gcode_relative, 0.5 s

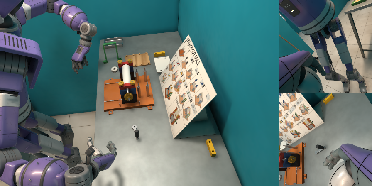R 240 -430 159, 7 96 -26, 72 -23 -66, 68, tips 15 6 124, 23 88 126, 7 88 125, -10 40 66. L 302 143 88, -1 2 -100, 86 51 0, 45, tips 15 -4 126, 16 -84 125, 6 -44 74, -10 -40 66. Base. Camera 226 -927 878, 25 66 -71, 90 -42 -7

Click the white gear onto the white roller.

T1 G91 G1 X47.9 Y107.9 Z38.3 A-13.5 B-8.5 C15.2 S67.9
T2 G91 G1 X86.4 Y32.4 Z69.4 A-0.2 B-0.7 C19.1 S31.8
T2 M100 (thumb) -0.6 -9.8 -0.2
T2 M100 (index) -1.0 2.1 0.0
